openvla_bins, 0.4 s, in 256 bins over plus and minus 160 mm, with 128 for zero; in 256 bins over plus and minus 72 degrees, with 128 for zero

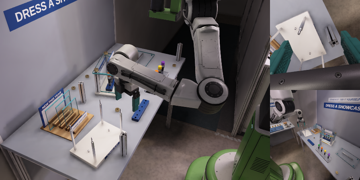R -35 53 1008, -1 79 61, 71 44 -55, 94. Base. Camera 906, 1 -79 -61

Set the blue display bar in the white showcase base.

128 128 128 128 128 128 255 158 115 128
